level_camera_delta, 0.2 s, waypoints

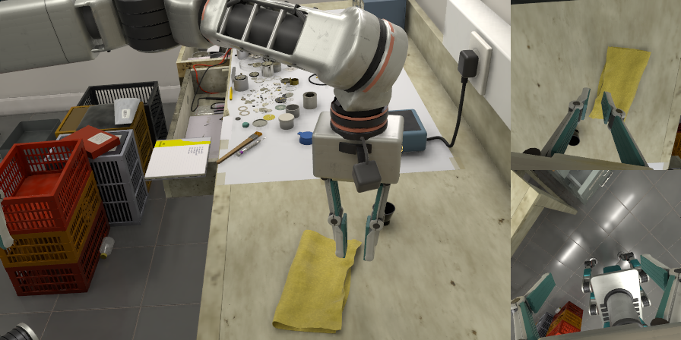R -351 364 379, 0 100 0, -60 0 -80, 144. L 91 483 539, 0 100 0, -96 0 27, 24. Camera 559, -5 55 83, 100 8 0

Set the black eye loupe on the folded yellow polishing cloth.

R500500500 L501497500500500500499
